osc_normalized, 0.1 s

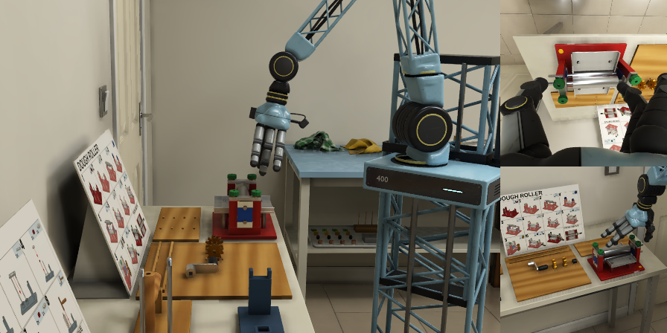R 398 -319 1032, 20 -9 -98, 77 62 11, 130, tips 0 -79 176, 30 124 157, 0 74 179, -30 125 157. Base. Camera 1805 712 1404, -78 -59 -21, -61 79 2

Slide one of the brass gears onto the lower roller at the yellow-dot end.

[0.089, 0.028, 0.010, 0.017, 0.021, -0.083, -0.51, 0.000, 0.009, -0.003, 0.000, 0.000, 0.000, 0.000, -0.024, -0.003, 0.000, 0.000, 0.000, 0.000, 0.000, 0.000]
